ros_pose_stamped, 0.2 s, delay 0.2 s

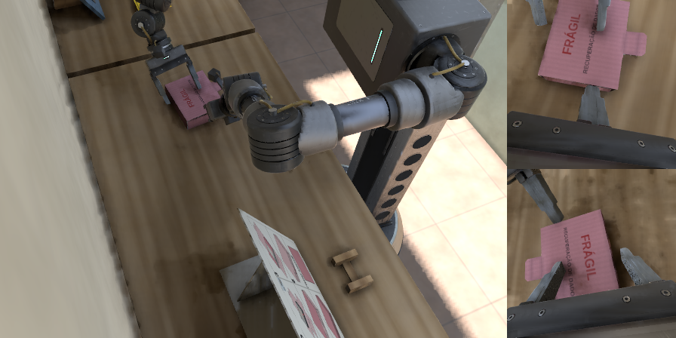R 534 -188 49, -23 61 -75, 97 18 -15, 88. L 460 -91 42, 15 -54 -83, -98 -17 -7, 0. Base. Camera 690 766 1062, -22 -52 -82, -95 32 4
right_pose: {position: {x: 0.5339, y: -0.1885, z: 0.0486}, orientation: {x: -0.619, y: -0.702, z: -0.163, w: 0.310}}
right_gripper: {position: 0.0882}
left_pose: {position: {x: 0.4602, y: -0.0910, z: 0.0420}, orientation: {x: 0.724, y: -0.623, z: 0.247, w: 0.163}}
left_gripper: {position: 0.0000}
base: {forward: 0.0000, left: 0.0000, turn_left: 0.000}

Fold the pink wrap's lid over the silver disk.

right_pose: {position: {x: 0.5229, y: -0.1906, z: 0.0458}, orientation: {x: -0.615, y: -0.710, z: -0.181, w: 0.293}}
right_gripper: {position: 0.0884}
left_pose: {position: {x: 0.4075, y: -0.1049, z: 0.0438}, orientation: {x: 0.730, y: -0.613, z: 0.251, w: 0.172}}
